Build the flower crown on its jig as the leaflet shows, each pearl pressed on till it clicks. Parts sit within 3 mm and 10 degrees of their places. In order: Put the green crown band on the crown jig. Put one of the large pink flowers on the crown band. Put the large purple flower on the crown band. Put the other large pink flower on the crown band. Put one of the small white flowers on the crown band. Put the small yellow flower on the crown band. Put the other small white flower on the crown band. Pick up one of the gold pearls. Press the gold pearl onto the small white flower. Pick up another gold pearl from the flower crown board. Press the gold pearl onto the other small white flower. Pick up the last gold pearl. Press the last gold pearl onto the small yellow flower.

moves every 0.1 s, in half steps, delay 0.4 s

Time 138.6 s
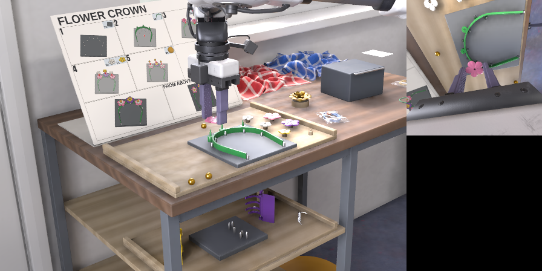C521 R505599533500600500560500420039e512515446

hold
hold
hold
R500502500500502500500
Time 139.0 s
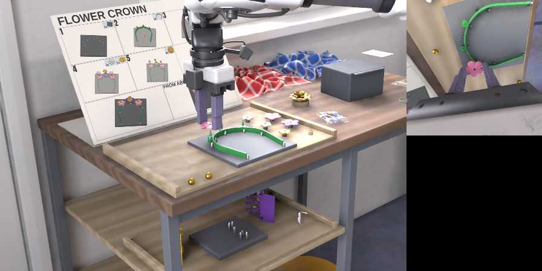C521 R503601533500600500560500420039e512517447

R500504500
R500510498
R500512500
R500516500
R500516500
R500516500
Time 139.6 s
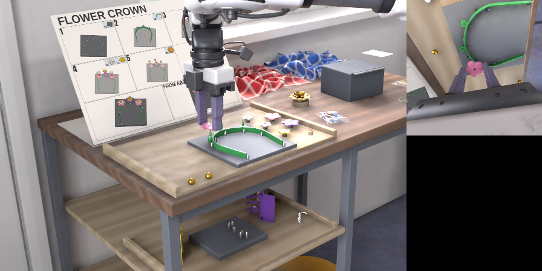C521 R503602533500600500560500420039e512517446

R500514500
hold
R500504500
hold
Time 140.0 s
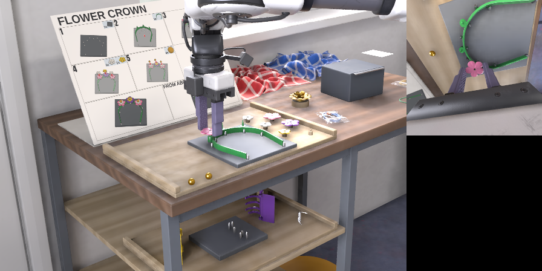C521 R503605533500600500560500420039e512519447

hold
R500500500500500500510
R500500500500500500507
hold
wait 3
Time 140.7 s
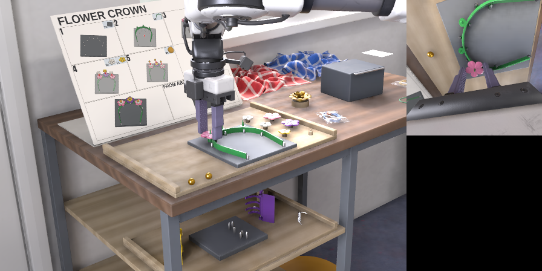C521 R503606533500600500560500420039e511520447

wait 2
R500476500
R506454504
R536450518500498500500
R572466534500494500503
R598486546500494500500
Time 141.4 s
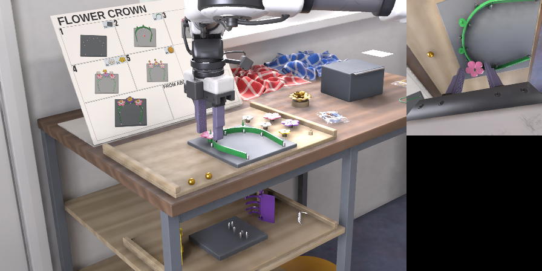C521 R503606533500600500560500420046e511520447

R606498550500494500500
R610506552500494500500
R608508552500494500500
R608510550502494500500
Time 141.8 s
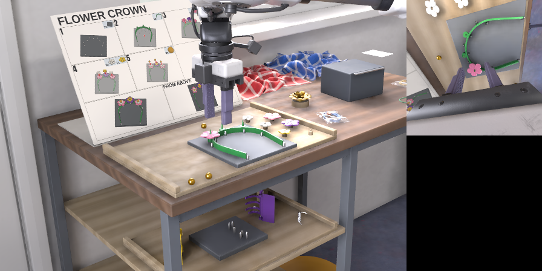C521 R510598536500600500561500421046e512515449

R602514548502494500500
R580524538
R550530524
R522524510
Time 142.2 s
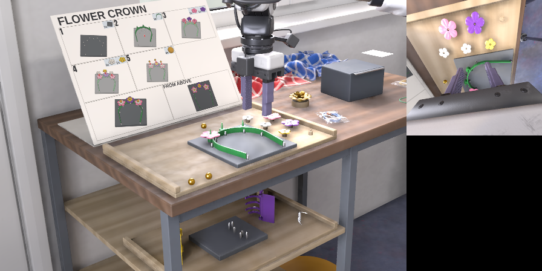C521 R531599546500600499564500423049e512514461

R508510504
hold
hold
hold
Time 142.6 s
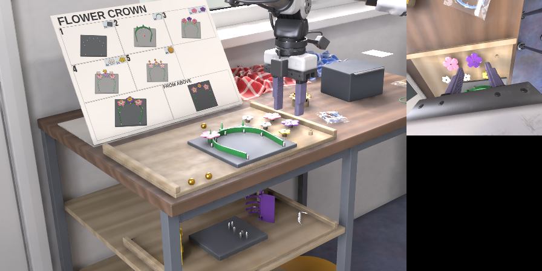C521 R547603553499600500566500425049e514517474

R500510500
R500522500500498500500
R500528500
R500524502e498524502
R500514502e500516504
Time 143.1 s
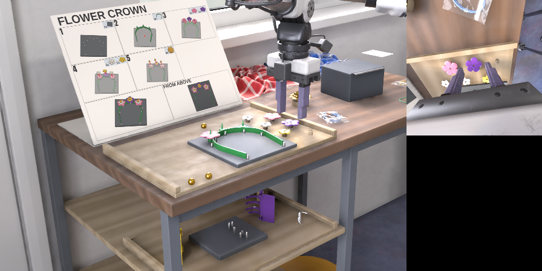C521 R549604553500600500566500425049e514517475

R500506500
hold
R500500500500500500485
R500500500
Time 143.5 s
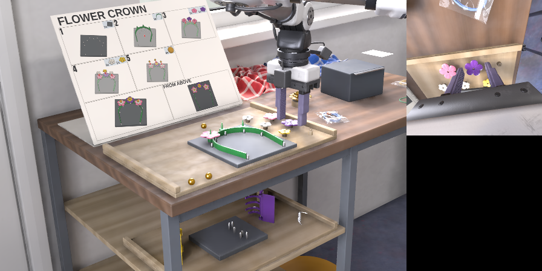C521 R549609554500600500567500426049e514520475

hold
hold
hold
hold
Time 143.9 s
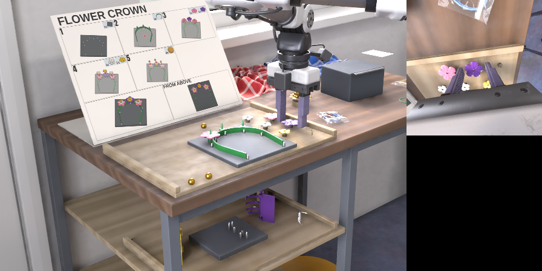C521 R549609554500600500567500426049e514521476

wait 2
R500482500500498500500
R496462500500492500500
R480440494500480500500
R460436488500472500500
R430454478500466500500
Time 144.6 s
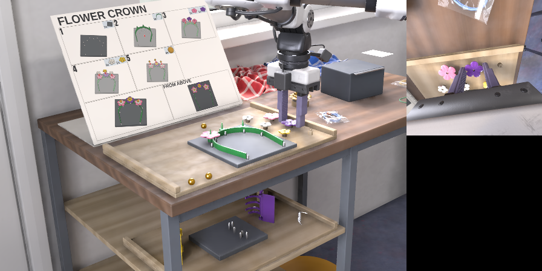C521 R549609554500600500567500426039e514521476

R410480472500464498500
R396498468500462498500
R394502468500462500500
R396502468500464502500
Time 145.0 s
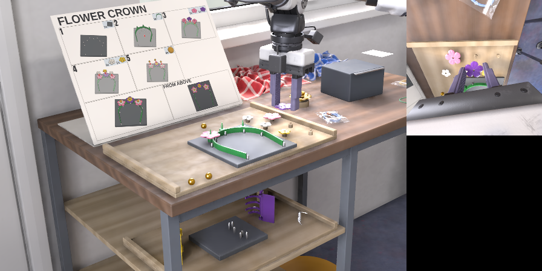C521 R543598552500600500577500436039e513515472

R402506470500468502500
R428518478500478500500
R458528488
R484522496500498502500
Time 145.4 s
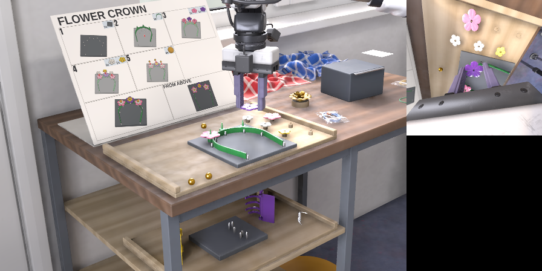C521 R523597546500600500591500458039e512514461

hold
hold
hold
hold
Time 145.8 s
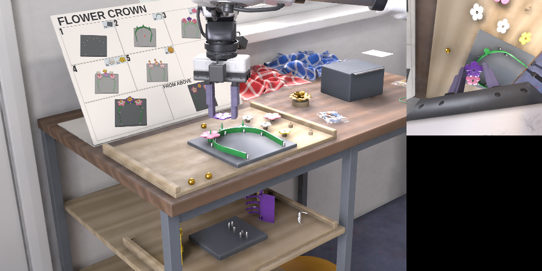C521 R510601543501600500595499470039e512517456

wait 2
R500502500
R500504500
R500510500
R500514500
R502516500
R500516500
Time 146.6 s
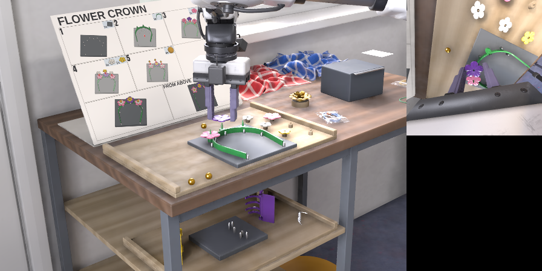C521 R510601542500600500595500470039e512517456

R500516500
R500514500
R500508500
hold
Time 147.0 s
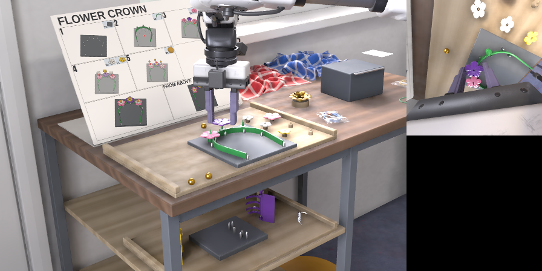C521 R510604542500600500595500470039e511518456

hold
R500500500500498500510
R500500500500498500507
hold
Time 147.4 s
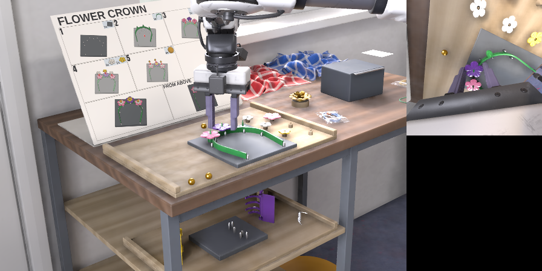C521 R510606543500600500595500470039e511520456

hold
hold
hold
hold
hold
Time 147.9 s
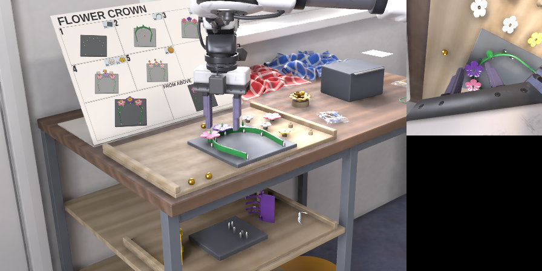C521 R510606543500600500596500471049e511520456

R500476500500508500500
R506456506500518498500
R532452526500536500500
R562468550498552500503
R584488568498564500500
R588502576500566498500
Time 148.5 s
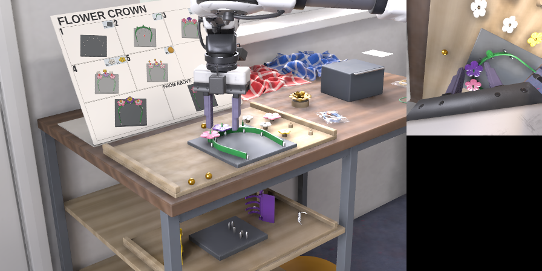C521 R510605542500600500595500470046e511519456

R592510576500566498500
R586516572500562500500
R566524554500544500500
R542532534500522500500
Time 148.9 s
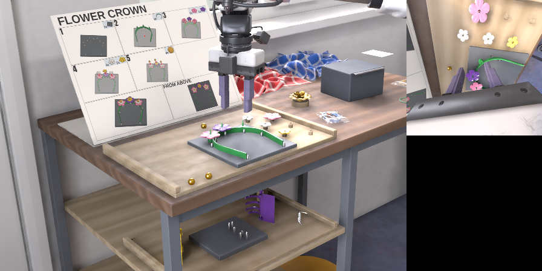C521 R520598551500600500581500441046e512516464

R520524516
hold
hold
hold
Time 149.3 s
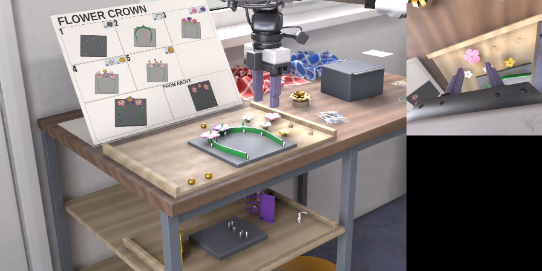C521 R537601564500600500550500414049e515519480

hold
R498510500
R498520500
R498526500
R500522500
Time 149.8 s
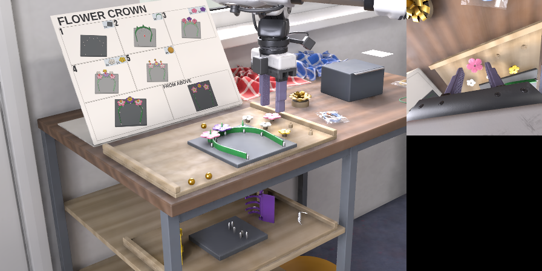C521 R539604566500600500548500412049e516521482

R500514500
hold
hold
R500500500500500500485
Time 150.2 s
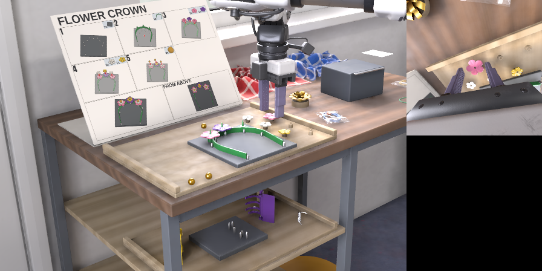C521 R539608566500600500548500412049e516523483

hold
hold
hold
hold
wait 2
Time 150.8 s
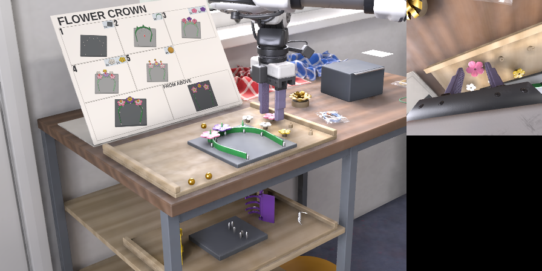C521 R539609566500600500548500412049e516524483

hold
R500484500500498500500
R498464498500496500500
R488442486500494500500
R476436472500490500500
R456454450500488500500
R442480432500488500500
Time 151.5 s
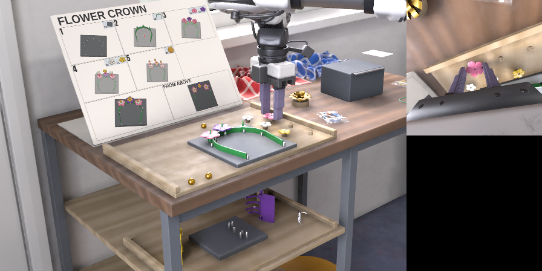C521 R539608566500600500549500413039e516523483

R432500422500488500500
R434508426498488500500
R454518446
R474526470
